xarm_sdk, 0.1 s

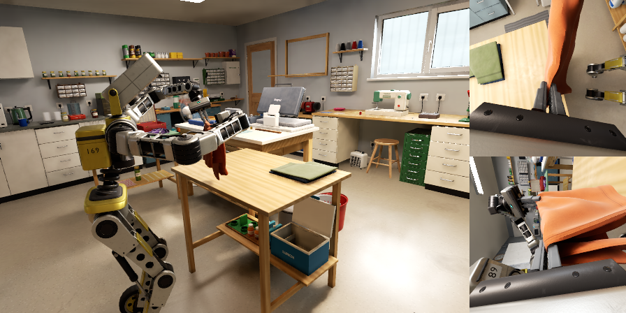R 437 -110 343, -26 95 -19, 24 -13 -96, 4. L 460 96 339, 18 -48 -86, -96 11 -26, 7. Base. Camera 86 -1297 549, 34 90 -27, 93 -36 -5
right.set_servo_cartesian([437.1, -109.5, 342.8, -101.3, -11.2, 17.6])
right.set_gripper_position(33)
left.set_servo_cartesian([459.9, 95.6, 339.1, -163.0, -26.2, -104.4])
left.set_gripper_position(51)
base.move(0.0, 0.0, 0.0)

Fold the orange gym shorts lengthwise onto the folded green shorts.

right.set_servo_cartesian([438.3, -107.2, 343.7, -101.4, -11.4, 21.0])
right.set_gripper_position(9)
left.set_servo_cartesian([449.9, 98.5, 340.3, -162.8, -26.7, -101.6])
left.set_gripper_position(43)
